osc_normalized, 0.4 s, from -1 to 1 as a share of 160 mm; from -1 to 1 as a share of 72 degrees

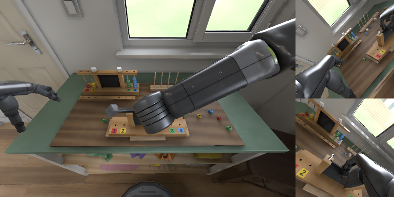R 414 1 120, 8 -1 -100, 100 -2 8, 4, tips 15 36 124, 24 55 126, 7 55 125, -10 43 56, -22 42 51. L 355 334 223, 0 0 -100, -97 26 0, 96, tips 15 12 123, 21 -106 124, 4 -106 125, -13 -107 122, -28 -104 102. Base. Head 0 37. Camera 159 2 487, 69 0 -72, 0 -100 0

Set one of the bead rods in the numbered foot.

[0.000, 0.000, 0.000, 0.000, 0.000, 0.000, 0.59, -0.001, -0.037, 0.001, 0.000, 0.060, 0.000, 0.001, 0.054, 0.000, 0.001, -0.013, 0.052, 0.003, -0.017, 0.044, 0.000, 0.000, 0.000, 0.000, 0.000, 0.000, -1.00, 0.000, 0.000, 0.000, 0.000, 0.000, 0.000, 0.000, 0.000, 0.000, 0.000, 0.000, 0.000, 0.000, 0.000, 0.000, 0.000, 0.000, 0.000, 0.000, 0.000]
